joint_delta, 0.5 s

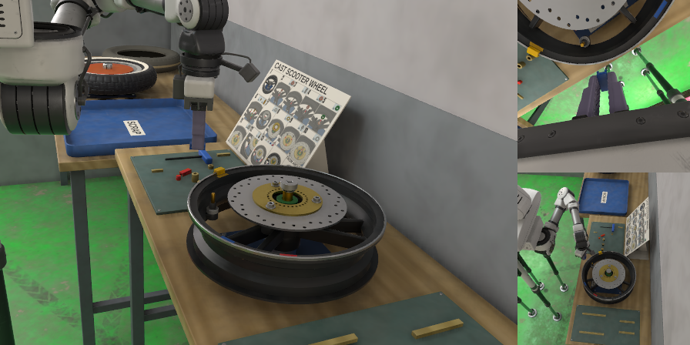R joints -78 109 64 144 58 89 -51, 491 -5 234, 0 1 -100, -32 -95 -1, 13. Torso joints 642. Base. Camera 249 -801 541, 38 83 -40, 92 -38 8

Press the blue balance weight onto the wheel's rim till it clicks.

R774497533449527511613487
